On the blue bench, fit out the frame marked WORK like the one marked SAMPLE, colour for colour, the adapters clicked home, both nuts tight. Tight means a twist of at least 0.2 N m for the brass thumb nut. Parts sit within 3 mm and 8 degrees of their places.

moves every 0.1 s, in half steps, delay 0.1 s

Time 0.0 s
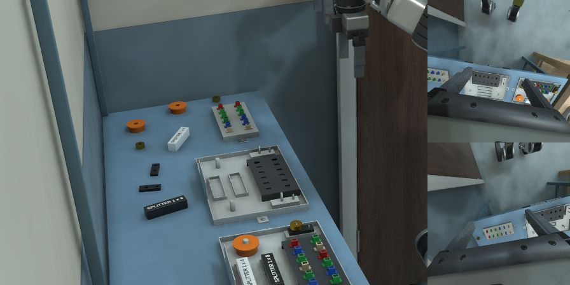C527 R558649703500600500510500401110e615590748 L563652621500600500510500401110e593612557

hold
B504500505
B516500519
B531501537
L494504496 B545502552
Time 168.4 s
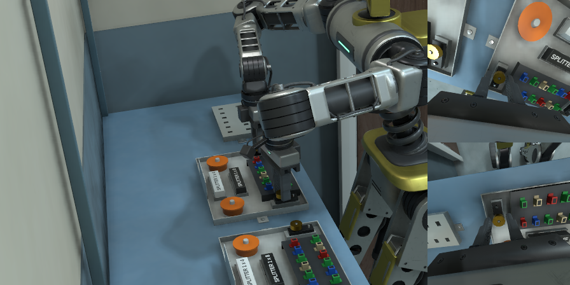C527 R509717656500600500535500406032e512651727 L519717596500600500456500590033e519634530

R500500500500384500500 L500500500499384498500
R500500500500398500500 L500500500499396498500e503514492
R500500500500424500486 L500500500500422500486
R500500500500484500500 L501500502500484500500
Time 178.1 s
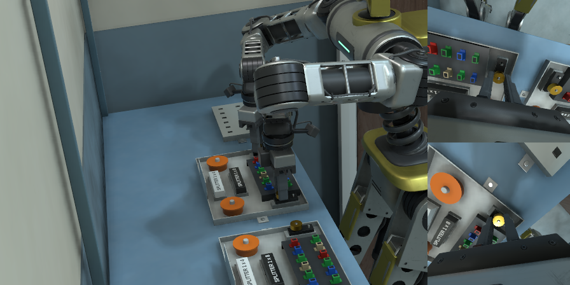C527 R509718656500600500553500585023e517665728 L519717597500600500516500401023e518624535

hold
hold
hold
R500500500500532500500 L500500500500536500500
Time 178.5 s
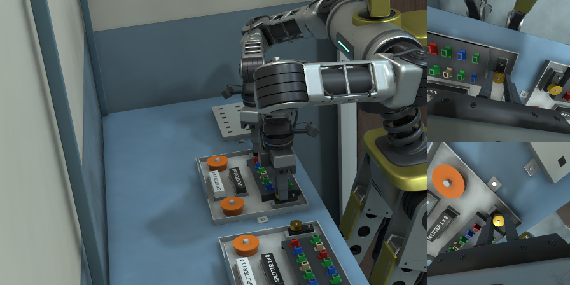C527 R509718656500600500538500593023e517665728 L519717597500600500516500401023e518624535

R500500500500564500500 L500500500500574500500
R500500500500582500500 L500500500500592500500
R498500501500584500500 L500500500498594501500
R498500501500586500500e503506501 L500500500498594501500e497488513
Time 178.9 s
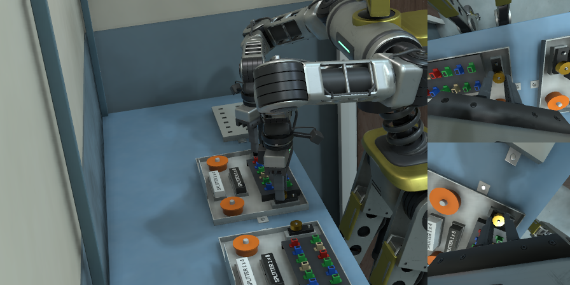C527 R509718656500600500573500569024e518667727 L519717597500600500469500405025e518623536

R500500500500582500500 L500500500500594500500
R500500500500554500500 L500500500500594500500
L502500499500586500500
L502500499498556501500
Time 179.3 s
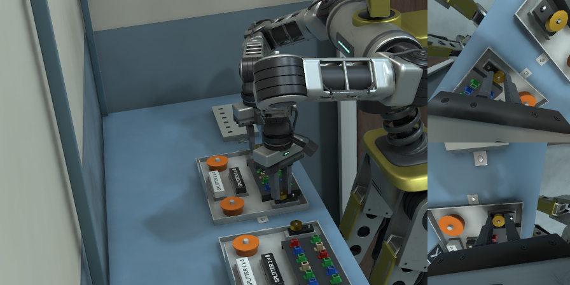C527 R509718656500600500595500530025e518668727 L519717597500600500417500444025e518622537

L500500500500524500500
hold
hold
R500500500500500500510 L501500502500502500510
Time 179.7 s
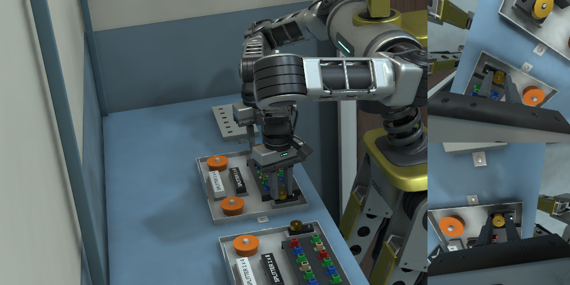C527 R509718656500600500596500529024e518668727 L519717597500600500409500459025e518621537

R500500500500500500508 L501500502500502500508
hold
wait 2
R500498500 L499498498
R500496500 L499496498
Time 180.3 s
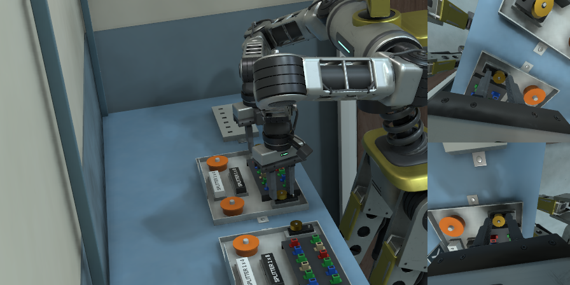C527 R509718656500600500596500529032e518668727 L519717597500600500409500460033e518621537

R500486500 L500486500
R500472500 L500472500
R498448501 L499448498e518460491
R494426505500500500538 L496424493500498500537
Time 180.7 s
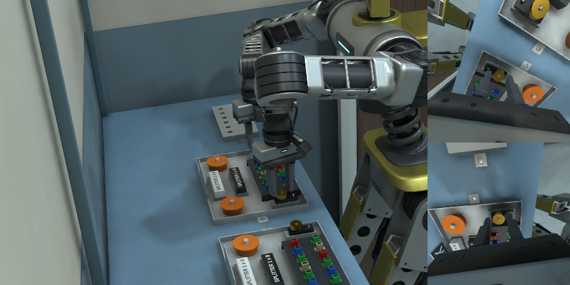C527 R509714656500600500596500529032e518667727 L519714597500600500408500460033e519619537

R479404520 L487404475500492500500
R463396537e497430524 L477396451500482500500
R441418560e519426542 L463418422500460500500
R421450578 L451452399499440498500
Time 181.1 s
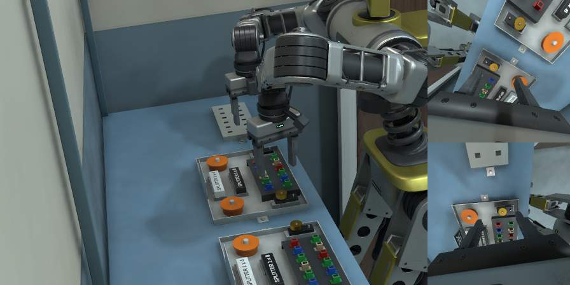C527 R505696660500600500596500529070e516657730 L516695591499600500411500454070e529608528

R414482587 L446484390499430498500
R419502579 L450504398500432500500e550536436
R441518560 L464518424498456501500
R462522540 L477524451
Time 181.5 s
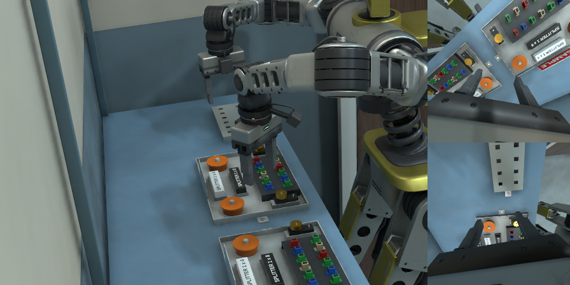C527 R488689677500600499596500529070e523650738 L506689570500600501441501419070e543611512

R481518521 L488516477
hold
L500500500500500500500
hold
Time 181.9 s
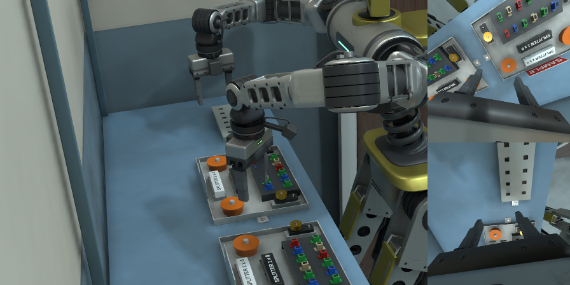C527 R483693682500600500596500529070e525650739 L503692564500600500447500415070e544614509

hold
hold
hold
hold
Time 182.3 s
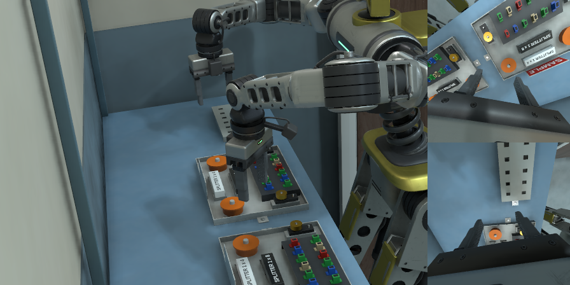C527 R483693682500600500596500529070e525650739 L503692564500600500447500415070e544614509

hold
hold
hold
hold
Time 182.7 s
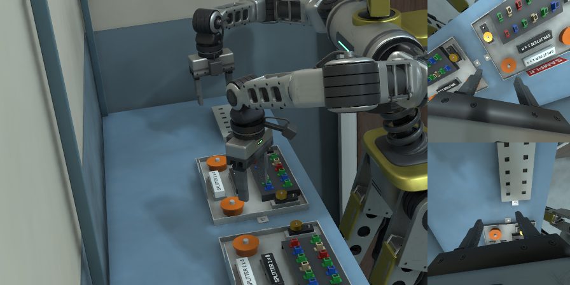C527 R483693682500600500596500529070e525650739 L503692564500600500447500415070e544614509

done
